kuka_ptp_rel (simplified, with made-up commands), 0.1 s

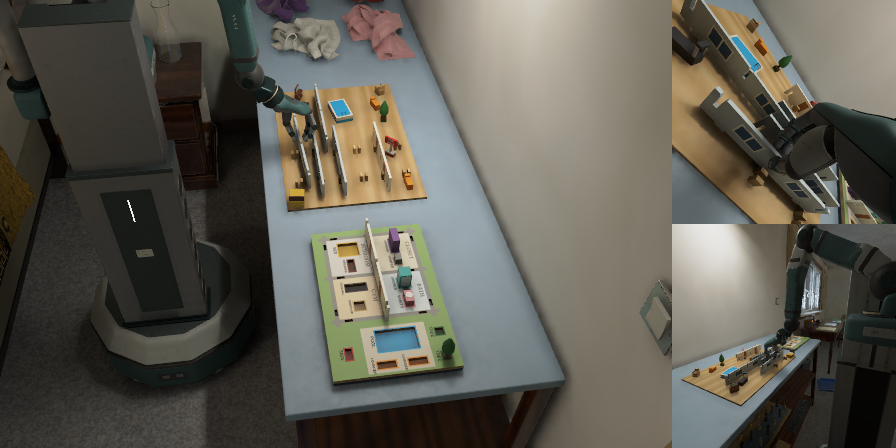R joints 100 52 123 -36 -17, -16 -477 70, -19 -5 -98, 7 -100 4, 13, tips 15 33 125, 24 61 126, 6 61 125. Torso joints 758. Base. Camera -1454 -383 1214, 69 -9 -72, -13 -99 0

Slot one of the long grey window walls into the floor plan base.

PTP_REL {A1 0.00, A2 0.46, A3 -0.19, A4 -0.28, A5 0.00}
GRIP(12.1)
